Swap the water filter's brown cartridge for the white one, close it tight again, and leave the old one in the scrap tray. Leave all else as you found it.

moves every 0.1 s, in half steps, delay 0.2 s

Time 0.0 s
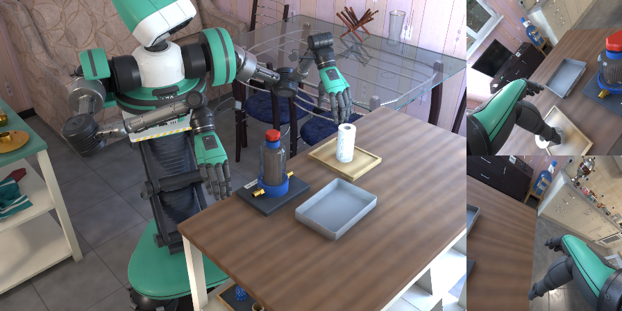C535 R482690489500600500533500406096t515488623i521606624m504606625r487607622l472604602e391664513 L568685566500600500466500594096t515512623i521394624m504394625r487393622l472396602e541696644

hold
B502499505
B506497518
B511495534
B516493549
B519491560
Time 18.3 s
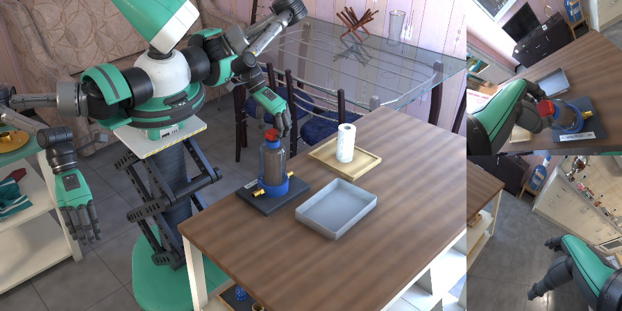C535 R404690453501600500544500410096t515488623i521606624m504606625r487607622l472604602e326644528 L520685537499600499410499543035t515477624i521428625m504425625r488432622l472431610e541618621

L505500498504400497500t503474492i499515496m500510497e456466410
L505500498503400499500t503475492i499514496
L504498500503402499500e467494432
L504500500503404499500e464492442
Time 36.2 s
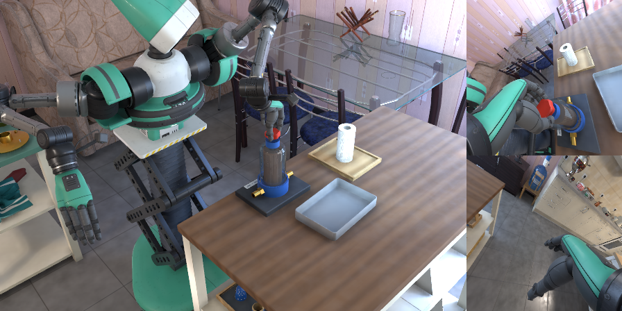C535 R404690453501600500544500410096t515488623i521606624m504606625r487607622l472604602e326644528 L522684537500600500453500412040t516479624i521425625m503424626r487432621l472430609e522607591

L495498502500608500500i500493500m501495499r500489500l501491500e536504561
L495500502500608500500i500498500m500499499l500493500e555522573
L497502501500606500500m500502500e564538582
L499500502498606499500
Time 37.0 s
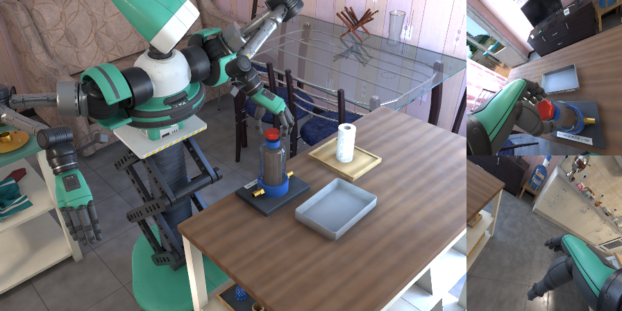C535 R404690453501600500544500410096t515488623i521606624m504606625r487607622l472604602e326644528 L520684537500600500415500553055t515488624i521418626m504418625r487418621l472416609e541618626

L502500505499602502500
L500500504499600502500e508556555
L501500503499596502500
L503500504499594502500
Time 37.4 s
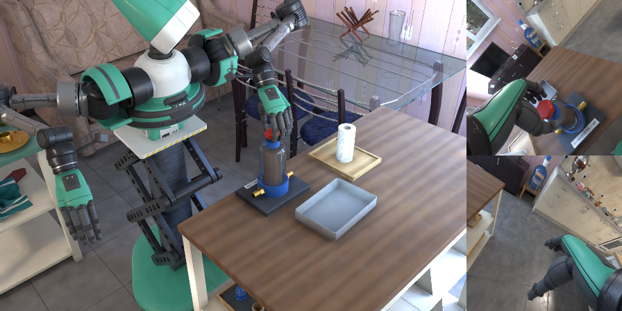C535 R404690453501600500544500410096t515488623i521606624m504606625r487607622l472604602e326644528 L520685538501600501468499595055t515488624i521418626m504418625r487418621l473416609e545631640

L503500504501596503500e517546484
L504500502501600503500
L505502503503604504500
L503500504501606503500
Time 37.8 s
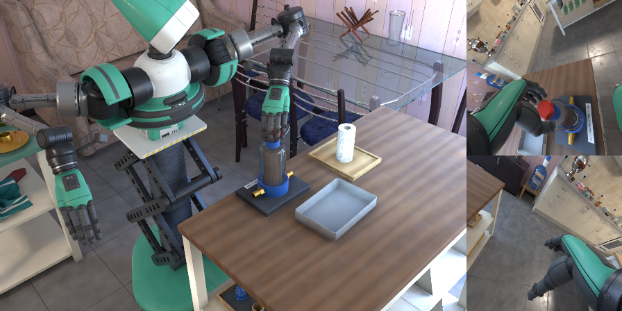C535 R404690453501600500544499410096t515488623i521606624m504606625r487607622l472604602e326644528 L520684538502600500547499588054t515488624i521418626m504418625r487418621l473416609e548642640

L501500503501608503500e509500415
L500498500503590504500
L498498499503546504500
hold
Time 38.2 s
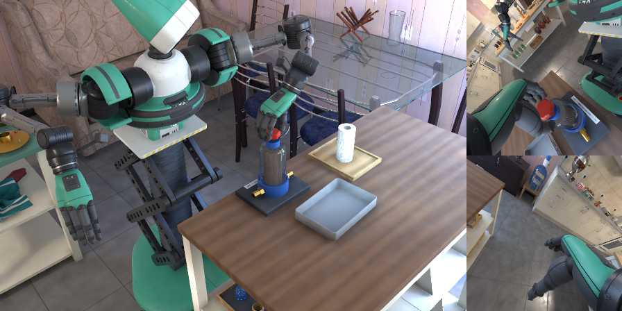C535 R404689453501600500544499410096t515488623i521606624m504606625r487607622l472604602e326643528 L521685539502600499595499530054t515488624i521418626m504418625r487418621l473416609e550642624

L501500503502502501500
hold
hold
L498500499500496500500t500495500i500505500m500505500r500505500l500504500
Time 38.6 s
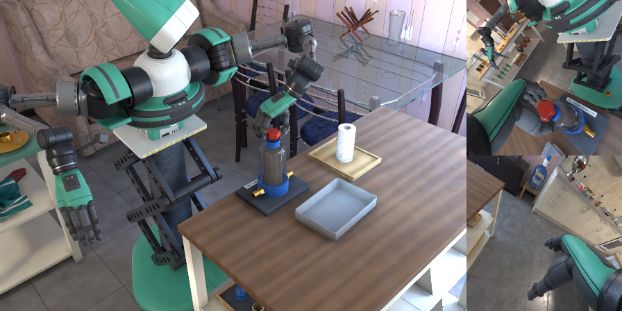C535 R404690453501600500544500410096t515488623i521606624m504606625r487607622l472604602e326643528 L521685539500600500598500518054t515488624i521418626m504418625r487418621l473416609e550643622

L500500500500494500500t500489500i500511500m500511500r500511500l500510500
L499500502500490500500t500488500i500512500m500512500r500511500l500511500
L497498501500480500500t501490499i500505499m500502499r500505500l500506500
L498500499500448500500t502477494i500509498m500505498r500502500l500503500e498496544
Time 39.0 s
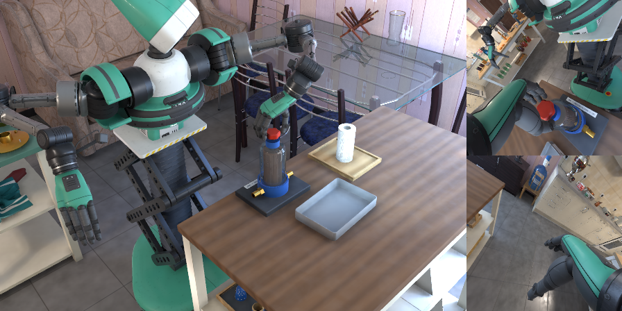C535 R404690453501600500544500410096t515488623i521606624m504606625r487607622l472604602e326643528 L521685539500600500598500521041t515481624i521426626m504425626r487426621l472423610e551643624

L496500498500418500500t505462486i499516495m500509496
L495498497500404500500t504463486i499518495m500511497
L495498497499400502500t503469490i499517496m500512497r500502500l500502500
L494498495499402502500t503466488i499519495m501513497r500503500l500503500e485490551
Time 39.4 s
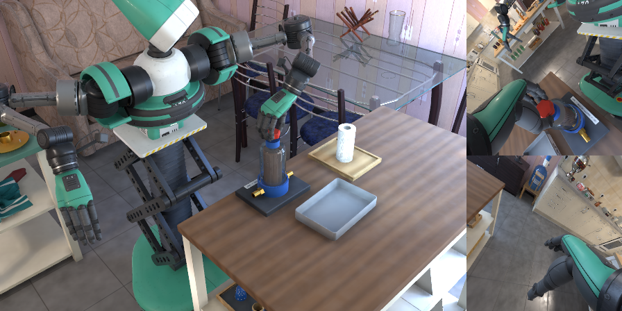C535 R404689453501600500544499410096t515488623i521606624m504606625r487607622l472604602e326643528 L521685539501600500584499554036t515477624i521428625m504426625r487429621l472428610e550642632

L495498493500404500500t504462484i499522493m501515495e488484532
L496498494500406500500t503463485i499520494m501513496e491480513
L498498495498406499500t503467488i499517495m501512496
L498498495501404498500t503470490i499515496m501511497
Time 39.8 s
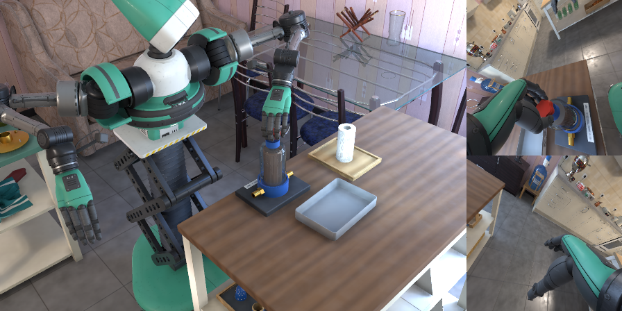C535 R404690453501600500544500410096t515488623i521606624m504606625r487607622l472604602e326644528 L520685538500600501519499598035t515477624i521429625m504426625r487432621l472430610e547640643

L501500494501400498500t503472491e497450445
L502498492501400498500t503473492i500515497
L503498495501400498500t503474492i500514497m501511497e485436410
L503498495501400498500
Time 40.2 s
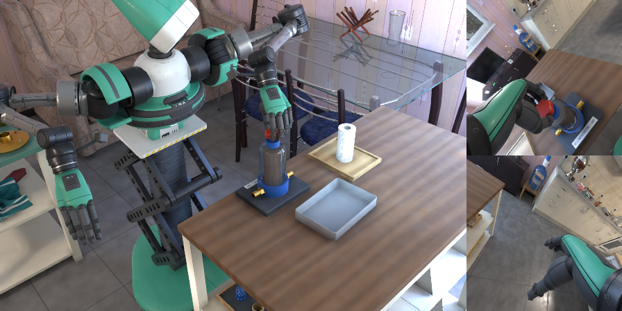C535 R404690453501600500544500410096t515488623i521606624m504606625r487607622l472604602e326644528 L520685537499600500450500586035t514477624i521428625m504426625r487432621l472431610e546631634

L504498496502400496500t503475493i499513497m500510498e474446397
L504498496503400499500
L506498496503398499500e466468404
L505498498503400499500t503476493i499512497e456464415
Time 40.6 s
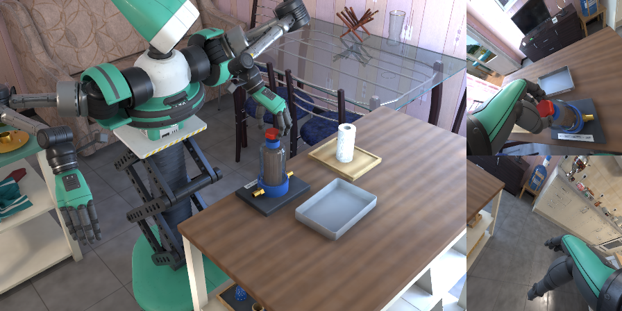C535 R404690453501600500544499410096t515488623i521606624m504606625r487607622l472604602e326644528 L520685537499600499408500539035t514477624i521428625m504426625r487432621l472431610e543622619

L504498500503400499500e442452428
L504498500503400499500e439456438
L504498502503400499500t504473492i500514497m501511497e447468446
L504498502502400501500t503471491i500516496e452476453
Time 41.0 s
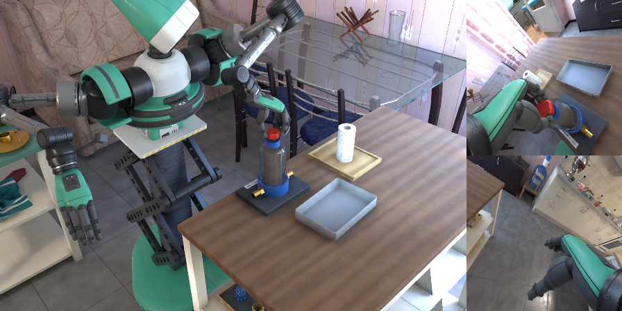C535 R404690453501600500544500410096t515488623i521606624m504606625r487607622l472604602e326644528 L521685536500600499406499466036t514477624i521428625m503426626r487432621l472431610e534614602

L502498501502404501500t503470490m501512497e458482463
L502494501502434501500t502471490e469486477
L500488500502472501500t502472491
hold
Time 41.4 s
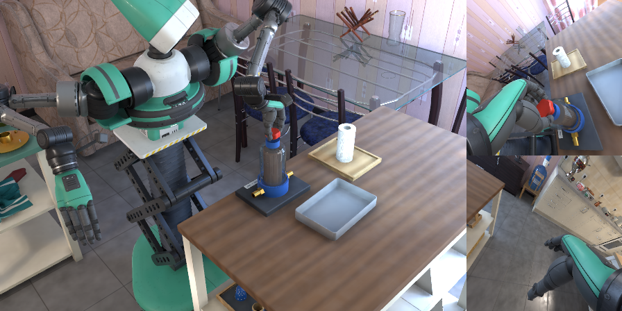C535 R404690453501600500544500410096t515488623i521606624m504606625r487607622l472604602e326644528 L522685537500600500453500412035t515477624i521428625m504426626r487432621l472431610e524608592

L500496500t501479494i499513497m501511497
Lt501483496i499510498m501509497
hold
hold
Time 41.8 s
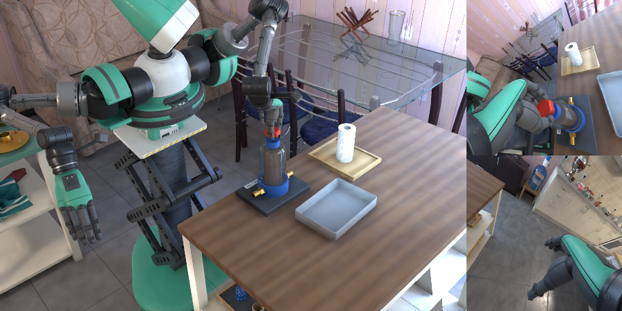C535 R404690453501600500544500410096t515488623i521606624m504606625r487607622l472604602e326644528 L522683537500600500464500407035t515477624i522428625m504425626r487432621l472431610e522607591

hold
L500484500t501480494i499511497
L498470499t501478494i499512497m500510497
L492468494500504500500t501477493
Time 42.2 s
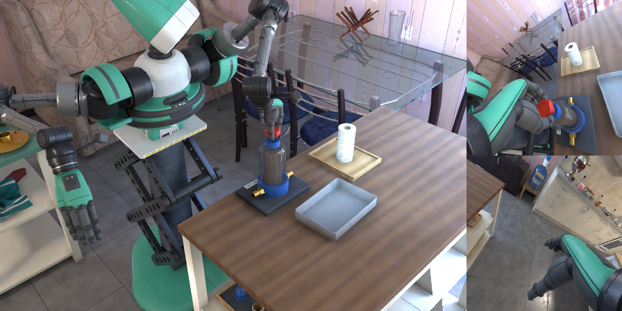C535 R404690453501600500544500410096t515488623i521606624m504606625r487607622l472604602e326644528 L522683537500600500464500407036t515477624i521428625m504426626r487432621l472431610e522607591

L487474487500510500500t501475493i499514497
L476488477500520500500t501474492m501511497
L469500469500530500500
L466512465500532500500
